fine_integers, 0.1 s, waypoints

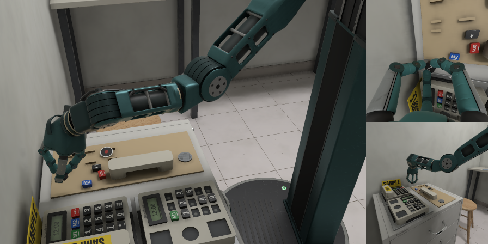R 679 239 76, 32 -3 -95, -88 37 -31, 14, tips 0 -12 150, 15 8 152, -15 8 152. Base. Camera 411 914 696, -4 -81 -58, -100 5 0
67882,23945,7571,-16128,23776,-3016,1419,0,-1230,14991,1466,847,15184,-1468,848,15185,0,0,0

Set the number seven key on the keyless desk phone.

65938,25049,8571,-12595,25845,-2001,13,0,-1172,14943,868,505,14884,-871,507,14886,-1,0,3
